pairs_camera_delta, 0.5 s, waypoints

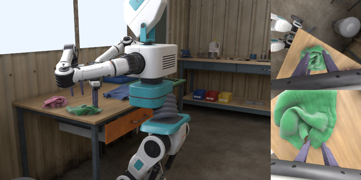R -265 100 1762, 0 98 22, -35 -20 92, 42. L -338 19 1557, 9 93 36, -99 13 -10, 47. Base. Camera 1303, 0 -98 -22

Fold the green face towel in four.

R: position x=-1 y=+4 z=+1 rotation rx=-0.1 ry=-0.1 rz=+0.2 | L: position x=+1 y=+0 z=-1 rotation rx=-0.1 ry=-1.2 rz=-0.3 | base forward=+0 left=+0 turn_left=+0.0
